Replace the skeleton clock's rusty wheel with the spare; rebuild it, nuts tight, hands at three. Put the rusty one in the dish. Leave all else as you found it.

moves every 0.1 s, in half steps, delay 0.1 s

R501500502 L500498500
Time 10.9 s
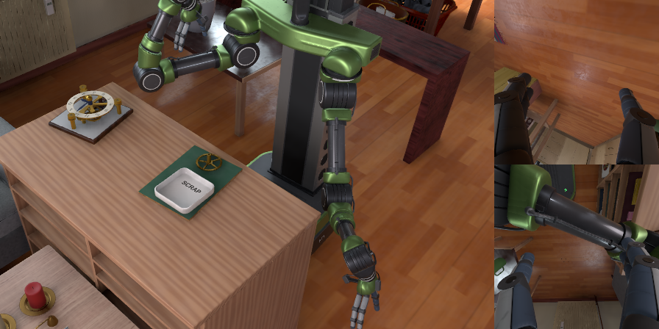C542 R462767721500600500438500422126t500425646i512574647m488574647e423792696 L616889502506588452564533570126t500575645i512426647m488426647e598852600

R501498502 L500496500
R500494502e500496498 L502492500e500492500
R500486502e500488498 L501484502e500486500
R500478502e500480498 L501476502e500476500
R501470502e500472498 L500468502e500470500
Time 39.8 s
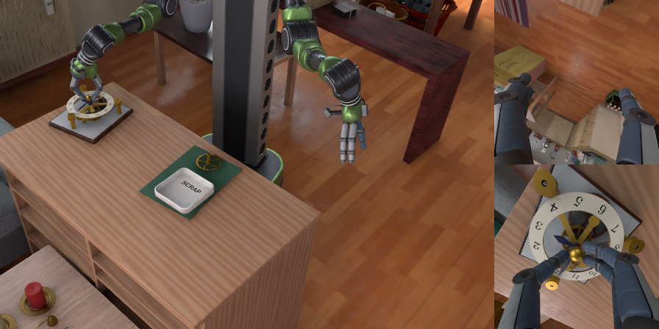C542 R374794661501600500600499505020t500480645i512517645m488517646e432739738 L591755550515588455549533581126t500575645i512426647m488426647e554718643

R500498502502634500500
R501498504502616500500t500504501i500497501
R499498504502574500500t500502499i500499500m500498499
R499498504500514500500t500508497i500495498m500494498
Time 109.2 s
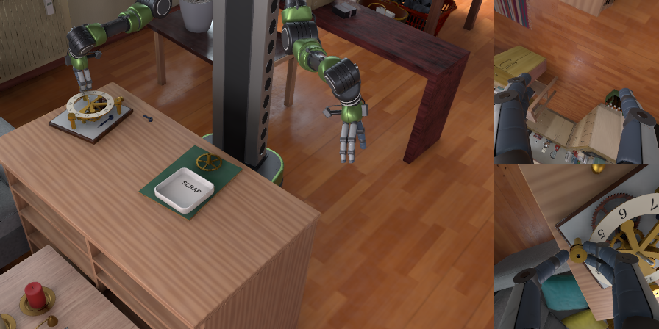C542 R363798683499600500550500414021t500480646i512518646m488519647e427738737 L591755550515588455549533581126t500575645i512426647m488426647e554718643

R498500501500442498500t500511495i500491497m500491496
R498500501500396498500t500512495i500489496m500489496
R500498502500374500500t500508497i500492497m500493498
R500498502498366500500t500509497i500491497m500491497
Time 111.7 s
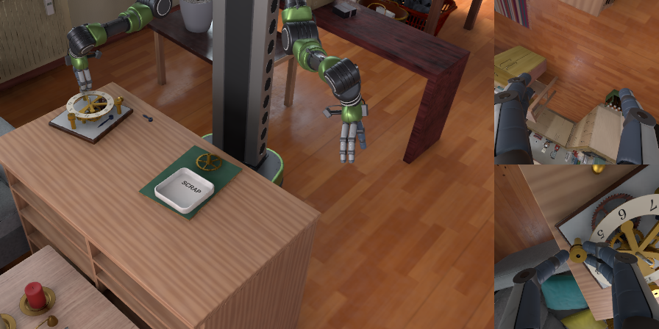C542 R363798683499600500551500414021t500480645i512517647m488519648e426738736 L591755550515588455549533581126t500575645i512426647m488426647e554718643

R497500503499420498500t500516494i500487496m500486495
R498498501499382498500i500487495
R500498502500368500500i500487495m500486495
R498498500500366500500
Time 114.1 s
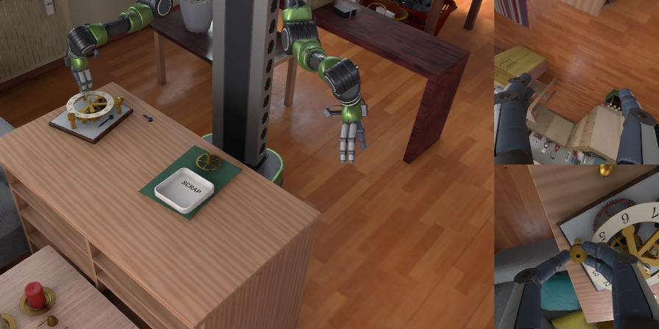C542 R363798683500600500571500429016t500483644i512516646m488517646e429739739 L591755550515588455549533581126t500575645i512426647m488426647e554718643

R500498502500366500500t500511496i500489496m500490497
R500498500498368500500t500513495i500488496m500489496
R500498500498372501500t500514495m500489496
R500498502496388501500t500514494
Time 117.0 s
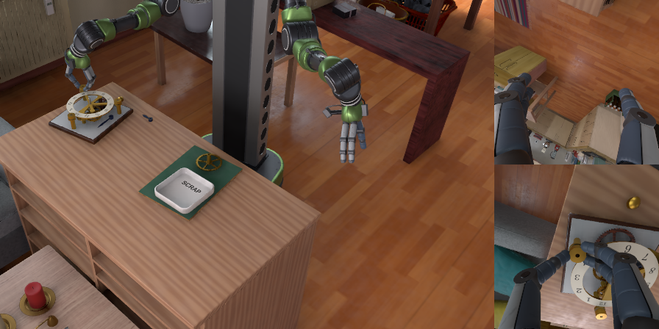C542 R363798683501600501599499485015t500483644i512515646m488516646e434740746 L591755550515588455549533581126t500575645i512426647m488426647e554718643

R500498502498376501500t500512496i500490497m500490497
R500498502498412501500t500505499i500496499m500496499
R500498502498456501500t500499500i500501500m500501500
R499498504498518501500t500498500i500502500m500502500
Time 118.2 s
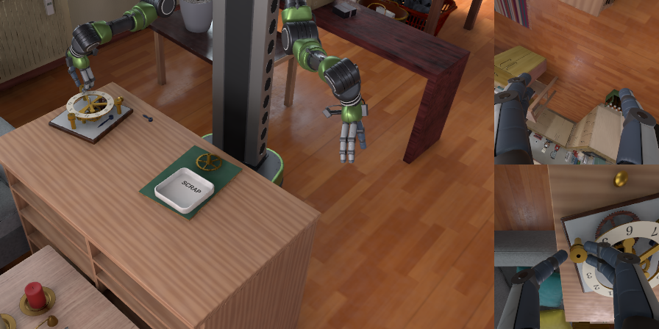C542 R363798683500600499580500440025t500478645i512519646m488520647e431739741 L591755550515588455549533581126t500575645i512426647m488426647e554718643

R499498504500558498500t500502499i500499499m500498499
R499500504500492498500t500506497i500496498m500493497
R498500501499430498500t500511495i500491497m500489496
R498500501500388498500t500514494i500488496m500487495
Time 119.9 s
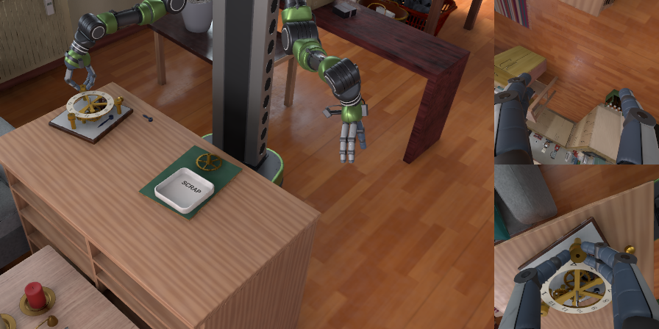C542 R363798683500600500585500553015t500483644i512515645m488516646e440741753 L591755550515588455549533581126t500575645i512426647m488426647e554718643

R501498504500544498500t500499500i500501500m500501500
R501498504500584500500t500498500i500503500m500502500
R499500504500612500500t500497500i500504500m500504500
R499500504500626502500t500497500i500504500
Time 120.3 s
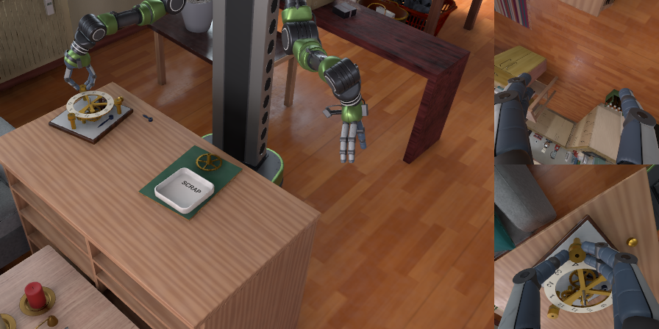C542 R363798683501600500595499532019t500481645i512516646m488518646e439741752 L591755550515588455549533581126t500575645i512426647m488426647e554718643

R499498504500632502500
R500498502500634502500t500500501i500499501m500498500
R500498502500634500500t500503501i500497501m500495500
R500498502500630500500
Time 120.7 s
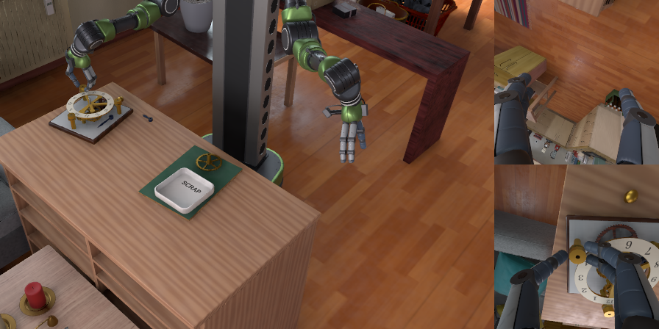C542 R363798684500600500593500464025t500478645i512519646m488521647e433740744 L591755550515588455549533581126t500575645i512426647m488426647e554718643

R500498502502596500500t500504500
R499498504502548500500t500502499i500498499m500497499
R497500503500478498500t500508497i500493497m500492497
R498500501499420498500t500513494i500489495m500488495
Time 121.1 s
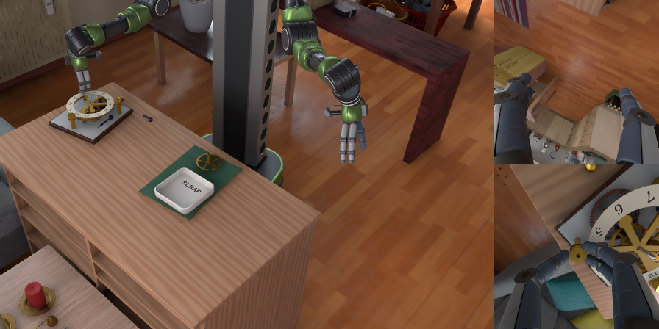C542 R363798683499600500546501411019t500481645i512517647m488519647e426738735 L591755550515588455549533581126t500575645i512426647m488426647e554718643

R498500501499382498500t500513494i500488495m500487495
R498498501500368500500i500488496m500487496
R498498500500366500500t500509497i500491498m500490497
R500498500500366500500t500511496i500490497m500488496
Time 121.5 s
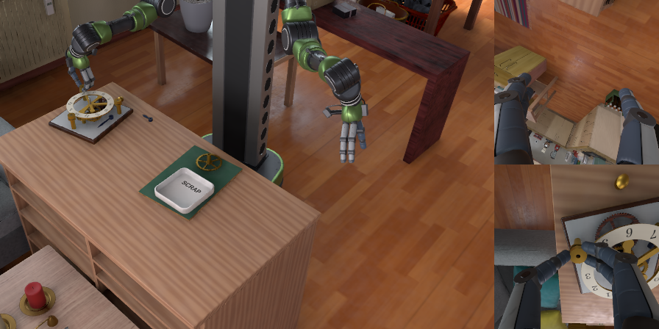C542 R363798683501600500582499443016t500483644i512516646m488518646e432740743 L591754550515588455549533581126t500575645i512426647m488426647e554718644

R500498500498368500500t500513495i500489496m500487496
R500498500498372501500
R500498500495404503500t500507498i500495498m500494498
R500498502495448503500t500500499i500501500m500501500
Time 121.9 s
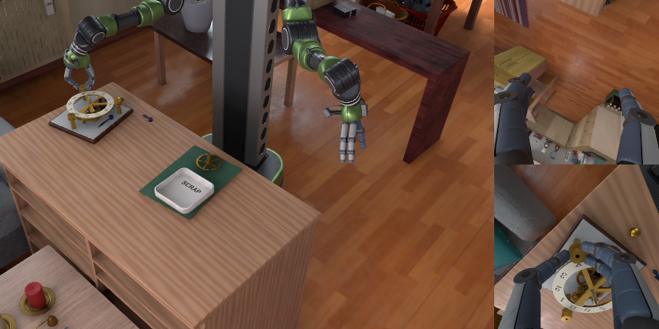C542 R363798683501600501595498531016t500482644i512515646m488517646e438741751 L590754550515588455549533581126t500575645i512426647m488426647e554718643

R500498502498508501500t500498500i500502500m500502500
R500498502500562500500t500498500i500503500m500503500
R500498502500602500500t500497500i500504500m500504500
R499500504500622500500t500497500i500504500m500504500
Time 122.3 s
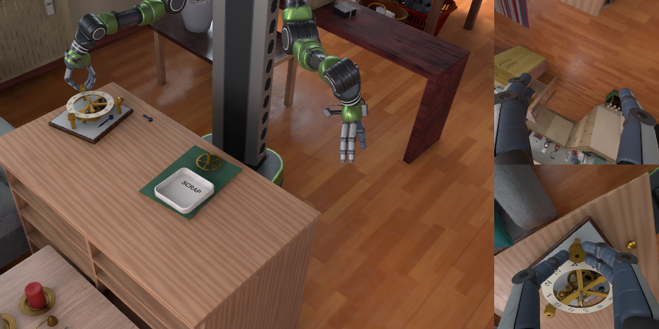C542 R363798683500600500590500544020t500480644i512516646m488519647e439741752 L591754550515588455549533581126t500575645i512426647m488426647e554718643

R499498504500630502500
R499498504500634502500i500504500m500502500
R500498502500634502500t500502501i500496500m500495500
R500498502500634500500i500496500
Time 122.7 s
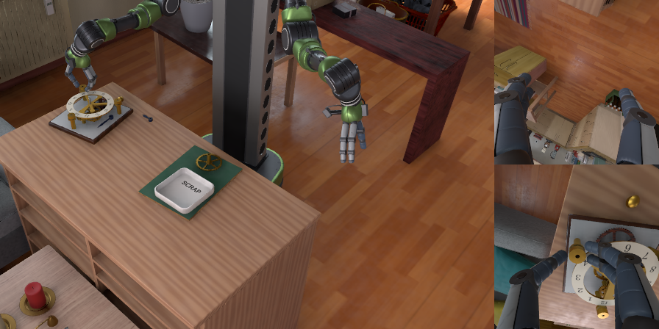C542 R363798683500600500593500462027t500477644i512521646m488523647e433740745 L591754550515588455549533581126t500575645i512426647m488426647e554718643

R500498502500612500500t500503501m500495500
R499498504502568499500t500504500i500497500m500496500
R499500504500506498500t500502499i500498500m500497499
R498500501500442498500t500507497i500494498m500492497
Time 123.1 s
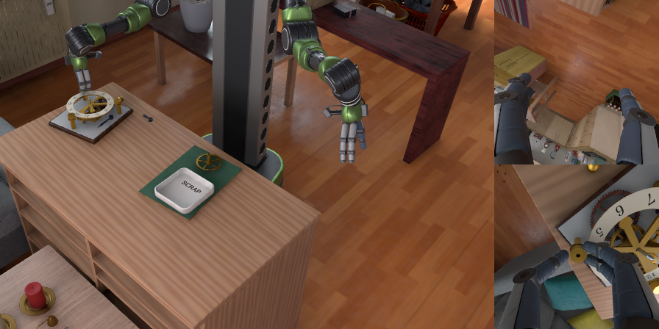C542 R363798683499600500547500412021t500480645i512518646m488519647e426738736 L591755550515588455549533581126t500575645i512426647m488426647e554718643

R498500501499396498500t500512494i500490496m500488495
R498500501500372500500t500514494i500488495m500487495
R500498502500366500500t500514495i500488496
R500498500500366502500m500487496
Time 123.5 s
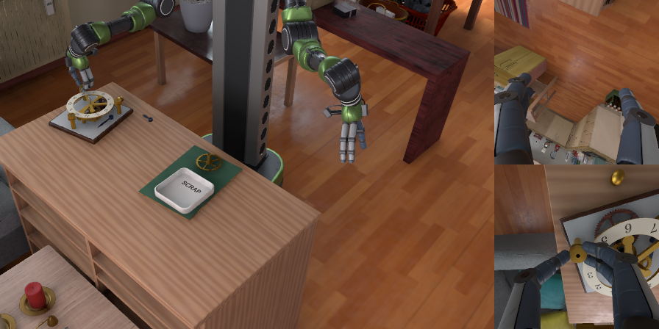C542 R363798683501600500584499445016t500483644i512516646m488517646e431739742 L591755550515588455549533581126t500575645i512426647m488426647e554718644

R500498500498368501500
R500498500498372501500
R500498500498390501500
R500498502498430501500
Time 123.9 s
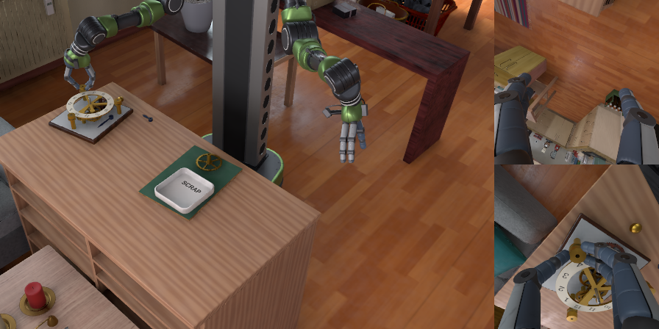C542 R363798683501600501599499514016t500482644i512515646m488517646e438741751 L590754550515588455549533581126t500575645i512426647m488426647e554718643

R500498502498468501500
R500498502498490500500t500511496i500492497m500491497
Rt500509497i500494498m500492497
hold
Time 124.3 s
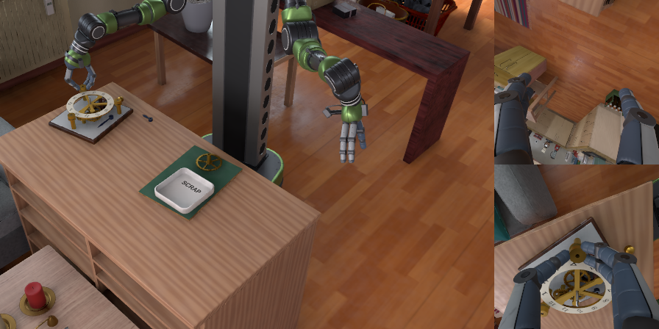C542 R363798683499600500585500553016t500482644i512515646m488517646e440741753 L591754550515588455549533581126t500575645i512426647m488426647e554718643

hold
R500500502500502500500t500506498i500496498m500494498
R500500502500510500500t500501500i500499500m500499500
R501500504500544500500t500499500i500501500m500501500
R501500504500582500500t500498500i500502500m500502500
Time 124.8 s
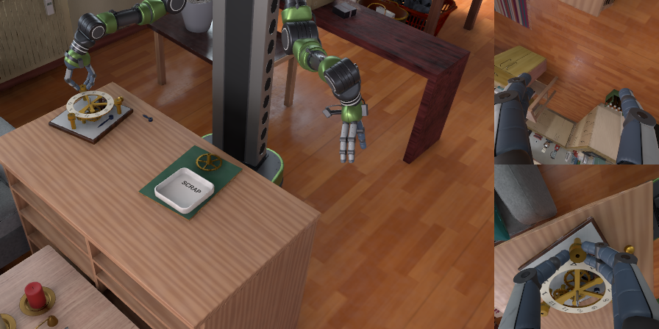C542 R363798683500600500586500552018t500482644i512516646m488518647e439741753 L591754550515588455549533581126t500575645i512426647m488426647e554718643

R499500504500612500500t500497500i500504500m500503500
R499498504500626500500t500497500i500505500m500504500
R498498501500632502500t500497500
R498498501500634502500t500501501i500498501m500497500
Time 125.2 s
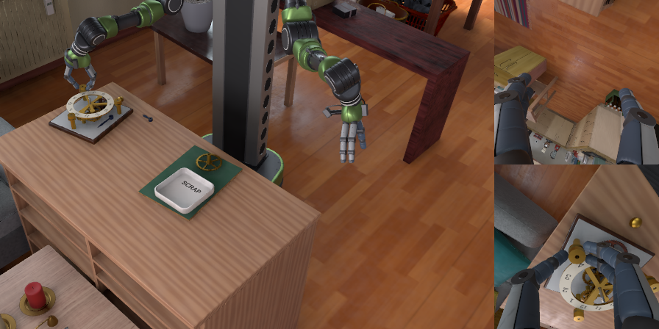C542 R363798683501600500600499495024t500478645i512519646m488520647e436741748 L591755550515588455549533581126t500575645i512426647m488426647e554718643

R500498502500634502500t500503501m500495500
R501498504500632500500t500504500i500496500m500495500
R501498504502596500500t500501500i500499500m500499500
R500498502502548499500t500505498i500496498m500496498
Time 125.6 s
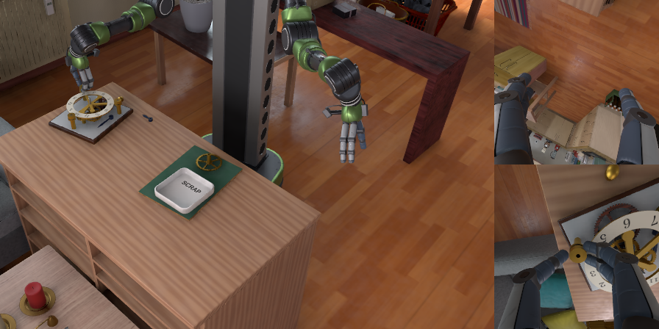C542 R363798683499600499563500423021t500480646i512518647m488519647e428739738 L591755550515588455549533581126t500575645i512426647m488426647e554718643

R498500501500478498500t500510496i500491497m500491497
R498500501499420498500t500516494i500487495m500486495
R498498501498382500500t500514494
R498498501500370500500t500510497i500490497m500490497
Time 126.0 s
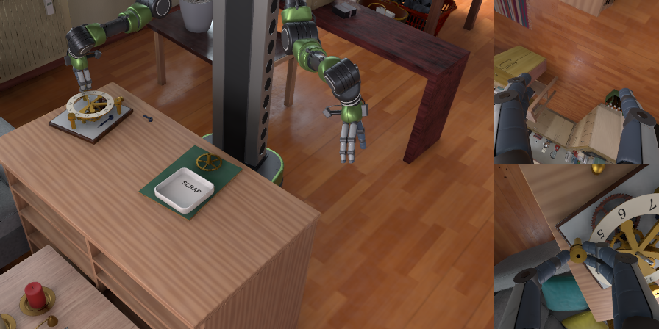C542 R363798683500600500562500422016t500483644i512516646m488517646e428738738 L591755550515588455549533581126t500575645i512426647m488426647e554718643

R498498500500366500500t500510496
R500498500500366500500t500512495i500489496m500489496
R500498500498370501500t500514494i500488495m500488495
R502498500498374501500i500489496m500489496
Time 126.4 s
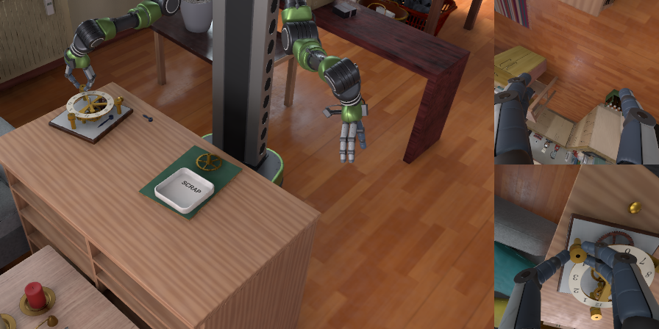C542 R363798683501600501598499482016t500483644i512516646m488516646e435740748 L591754550515588455549533581126t500575645i512426647m488426647e554718643

R500498502498404501500t500507498i500495499m500495499
R500498502498446501500t500499500i500501500m500501500
R501498502498508500500t500498500i500502500m500502500
R501500504498564500500t500497500i500503500m500503500
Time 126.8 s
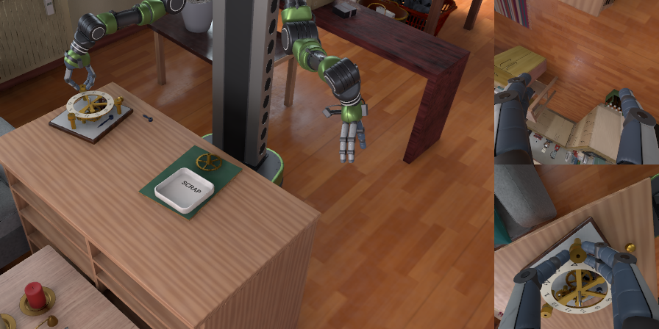C542 R363798683500600501587500549017t500482644i512516647m488517647e439741752 L590754550515588455549533581126t500575645i512426647m488426647e554718643

R501500504498602500500t500497500i500504500m500504500
R499500504500622502500t500496500i500506500m500505500
R498498501500630502500t500496501m500504500
R498498501500634502500t500498501
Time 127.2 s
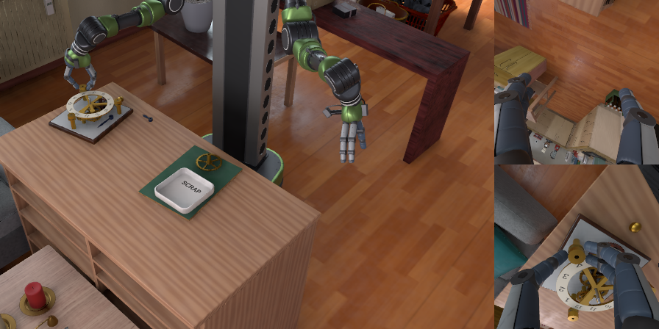C542 R363798683501600500600499503026t500478645i512520647m488521647e437741749 L591755550515588455549533581126t500575645i512426647m488426647e554718643

R500498502500634500500t500504501i500495500m500495500
R500498502500634500500i500495500m500495500
R500498502502612500500t500505500i500495500m500495500
R499498504502568500500t500503499i500499499m500498499
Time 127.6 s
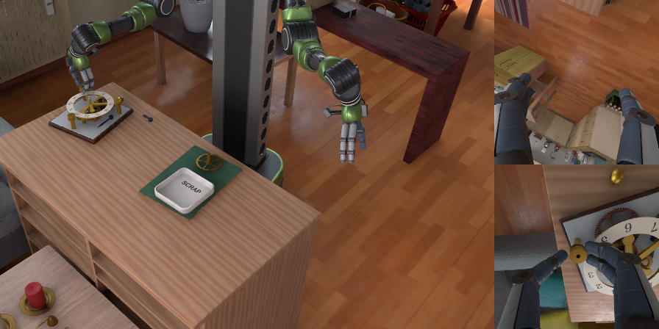C542 R363798683500600499569500428024t500479646i512519647m488520647e429739739 L591755550515588455549533581126t500575645i512426647m488426647e554718643

R499498504500506498500t500507497i500495498m500495498
R500498502499442498500t500512495i500491497m500490497
R498498501500396498500t500513495i500489497m500489497
R500498502500372500500t500509497i500492498m500492498
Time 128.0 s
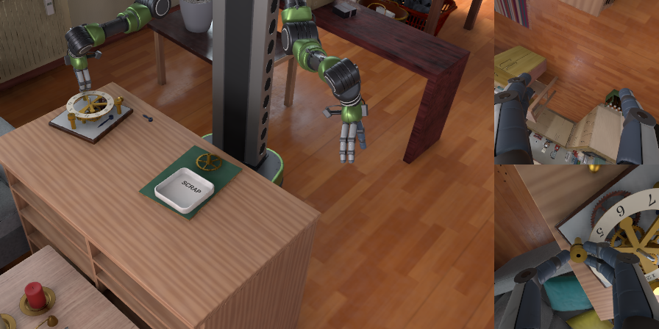C542 R363798683500600500557500418017t500483644i512518646m488517646e427738737 L591755550515588455549533581126t500575645i512426647m488426647e554718643

R500498502500366500500t500510496i500491497m500491497
R500498500500366500500t500512495i500490496m500490496
R500498500498368501500t500514495i500489496m500489496
R502498500498370501500i500490496
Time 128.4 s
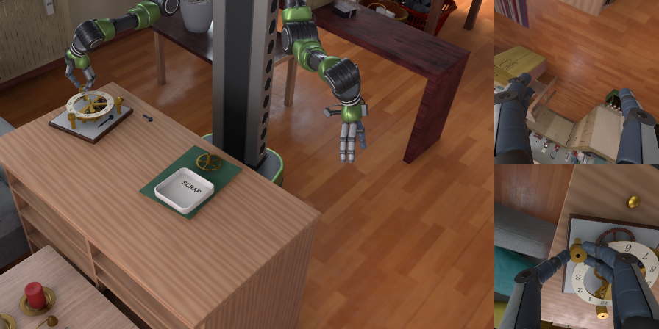C542 R363798683501600501599499483015t500483644i512516646m488516646e435740747 L591754550515588455549533581126t500575645i512426647m488426647e554718643

R501498502498386501500
R500498502498428501500t500514494
R500498502498466501500
hold
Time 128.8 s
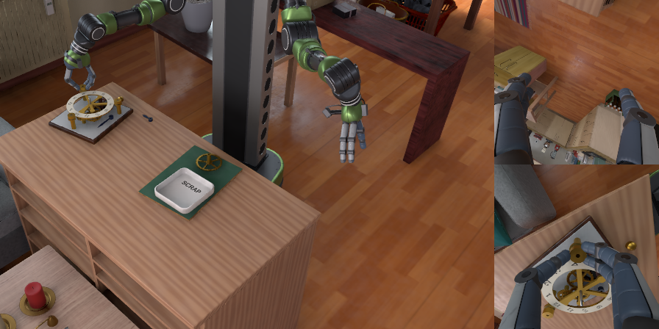C542 R363798683500600501587499549015t500483644i512515646m488516646e439741752 L590754550515588455549533581126t500575645i512426647m488426647e554718643

hold
Rt500511496i500493498m500492497
Rt500506498i500496499m500496499
R501498504500502500500t500501500i500499500m500499500
R501498504500516500500t500499500i500501500m500501500
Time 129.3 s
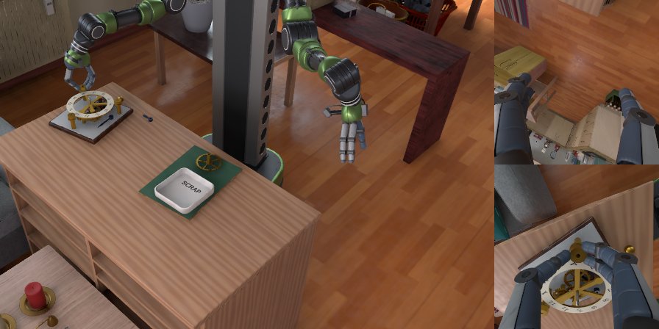C542 R363798683500600500585500553016t500483644i512516646m488516646e439741753 L591754550515588455549533581126t500575645i512426647m488426647e554718643

R501498504500552500500t500498500i500502500m500502500
R501500504500590500500t500497500i500504500m500503500
R499500504500616500500t500497500i500504500m500504500
R497498503500628500500
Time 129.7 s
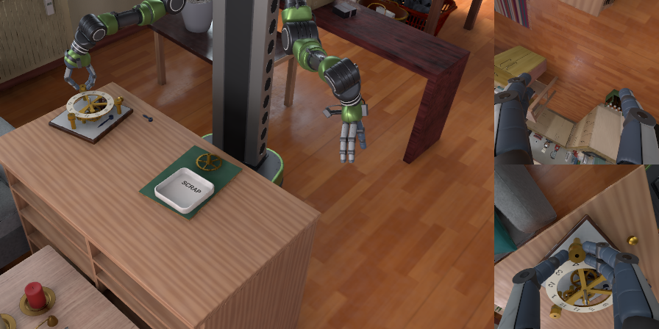C542 R363798683501600500596499529021t500480645i512518646m488518646e438741751 L591754550515588455549533581126t500575645i512426647m488426647e554718643

R498498501500632502500t500499499
R498498501500634502500t500503500i500497500m500496500
R500498502500634502500
R500498502500626500500t500503501i500496500
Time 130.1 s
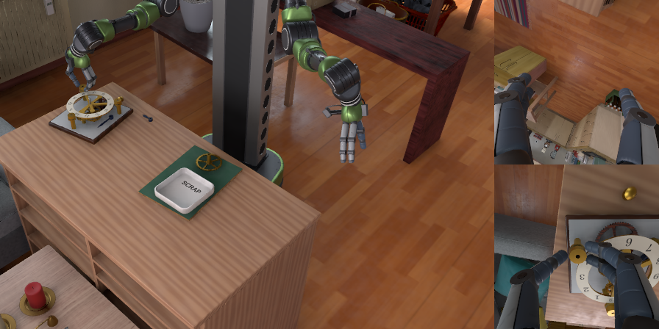C542 R363798683500600500592500460026t500478645i512521646m488521646e432740743 L591755550515588455549533581126t500575645i512426647m488426647e554718643

R500498502502586500500t500503501m500501500
R499498504502534499500t500502499m500496498
R499498504500466498500t500507497i500495498m500492497
R500500502499412498500t500512494i500491496m500488496
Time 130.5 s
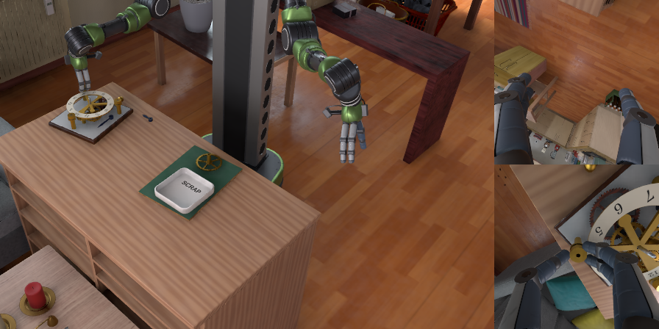C542 R363798683499600500547501411019t500482645i512517646m488519646e426738735 L591755550515588455549533581126t500575645i512426647m488426647e554718643

R500500502500378500500t500508496i500493497m500491497
R500498502500368500500t500508496i500492497m500491497
R500498500500364500500t500510496i500491497m500490497
R500498502500366500500t500512495m500489496
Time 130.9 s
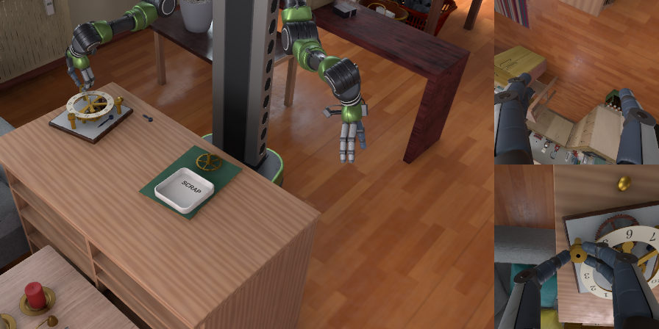C542 R363798683500600500590500455016t500483644i512516645m488517646e432740743 L591754550515588455549533581126t500575645i512426647m488426647e554718643

R500498502498368501500
R500498502498376501500t500511496m500490497
R500498502498412501500t500505499i500497499m500496499
Rt500499500i500501500m500501500
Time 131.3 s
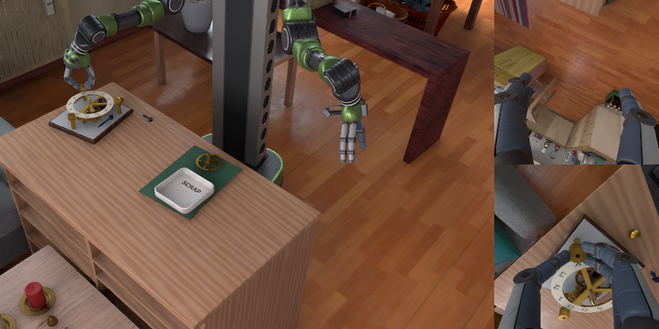C542 R363798683501600501594499534015t500483644i512515645m488516646e438741751 L590755550515588455549533581126t500575645i512426647m488426647e554718643

R499498504498518501500t500498500i500502500m500502500
R501498504498572500500t500497500i500503500m500503500
R499498504498608500500t500497500i500504500m500503500
R499498504500624502500i500503500
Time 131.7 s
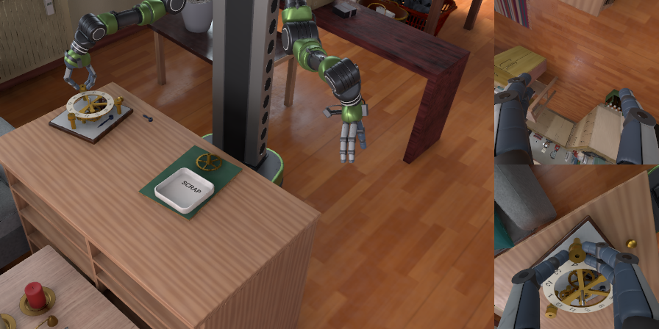C542 R363798683501600500594499535020t500480644i512517645m488518646e439741752 L591755550515588455549533581126t500575645i512426647m488426647e554718643

R498498501500632502500
R498498501501634502500t500498501i500502501m500501501
R500498502500634500500t500502501i500498501m500497500
R500500502500634500500t500502501i500497501m500496500
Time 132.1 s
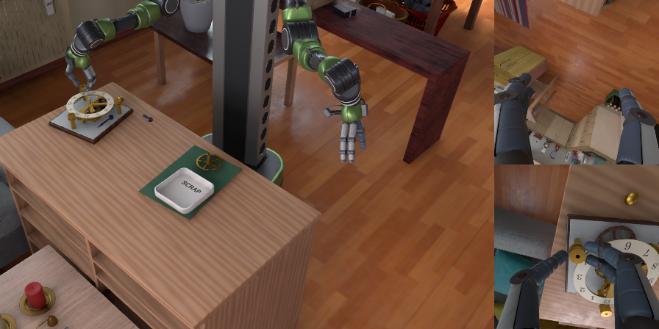C542 R363798683500600499591500458025t500478644i512520646m488521646e433740744 L591755550515588455549533581126t500575645i512426647m488426647e554718643

R501498502500604500500t500503500i500496500m500496500
R499498504502558500500t500504500m500501500
R499498504502492499500t500503499i500498499m500497499
R498500501500430498500t500508497i500494498m500492498
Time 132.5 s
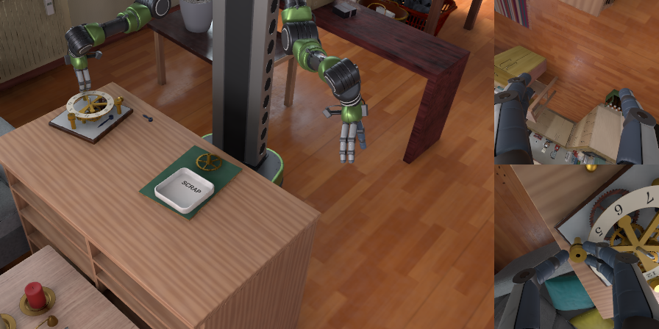C542 R363798683499600499549500413021t500480645i512517646m488519647e426738736 L591755550515588455549533581126t500575645i512426647m488426647e554718643

R498500501500388498500t500511495i500490496m500488496
R500500502500370500500t500509497i500491497m500491497
R500498502500366500500t500510496i500491497m500491497
R500498502498366500500t500511495i500490496m500490496
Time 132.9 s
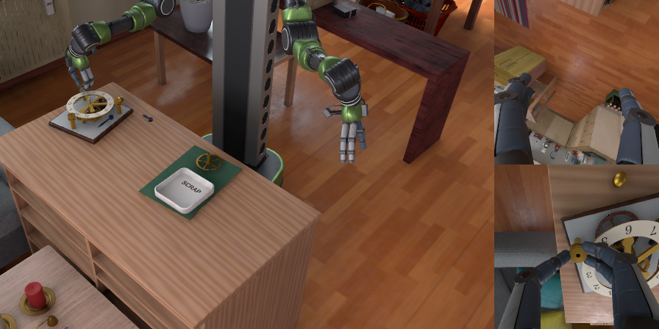C542 R363798683501600500586500448016t500484644i512516646m488517646e431740742 L591755550515588455549533581126t500575645i512426647m488426647e554718644

R500498502498368500500t500512495
R501498502498372501500t500514495i500489496m500488496
R500496502497394503500
R500494502497436503500
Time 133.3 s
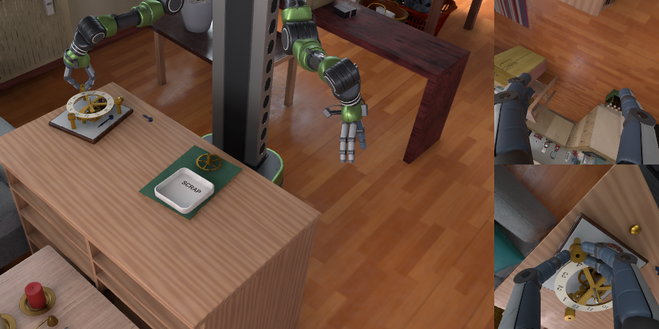C542 R363798683501600501596499527015t500483644i512515645m488516646e438741751 L590755550515588455549533581126t500575645i512426647m488426647e554718643

hold
hold
hold
hold
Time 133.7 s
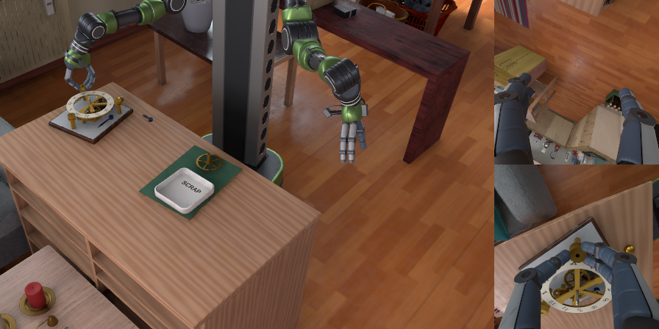C542 R363797683500600500585500553015t500483644i512515646m488516646e440741753 L591755550515588455549533581126t500575645i512426647m488426647e554718643

Rt500508497i500494498m500494498
R499498504500508500500t500501500i500499500m500499500
R501500504500544498500t500499500i500501500m500501500
R501500504500582498500t500497500i500503500m500502500
R499500504500614500500t500497500i500504500m500504500
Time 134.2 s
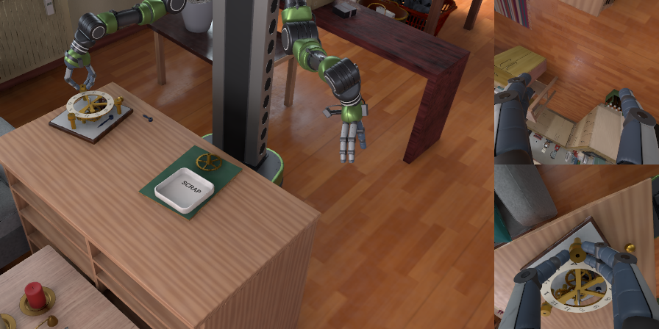C542 R363797683500600500589500546018t500482645i512516646m488517647e439741752 L591754550515588455549533581126t500575645i512426647m488426647e554718643

R499500504500626502500t500496500i500506500m500505500
R497498503500632502500t500495500i500505500m500505500
R498498501500634502500t500501501i500498501m500497500
R500498502500634500500t500503501m500495500
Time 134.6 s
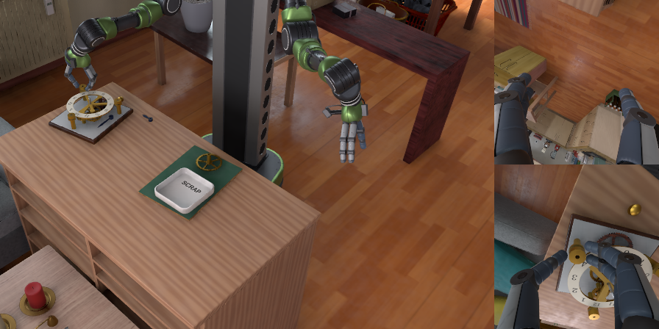C542 R363798683500600500597499474027t500477645i512521646m488522647e434740746 L591755550515588455549533581126t500575645i512426647m488426647e554718643

R501498502502630500500
R501498502502596500500t500505500i500497500m500496500
R500498502502548500500t500503499i500497499m500497499
R497500503500478498500t500508496i500493497m500492497
